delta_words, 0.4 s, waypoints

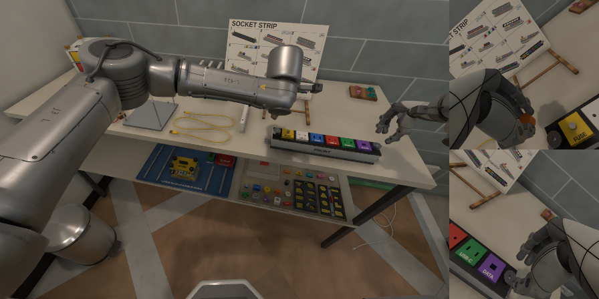R 494 408 418, 1 100 0, 15 0 99, 28, tips 15 28 134, 25 73 136, 7 73 135, -11 43 71. L 173 403 521, 0 100 0, -22 0 -98, 13, tips 16 -35 133, 26 -62 135, 6 -66 135, -11 -46 60. Base. Camera 1366, 0 75 66, 100 0 0

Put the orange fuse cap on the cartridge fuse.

R right 0 tipaway 0t500500501i500500500m500500500r500500500 L right 48 down 16 near 41 tipaway 0 close 12t503471489i497513495m499515493r500501501 B500500500
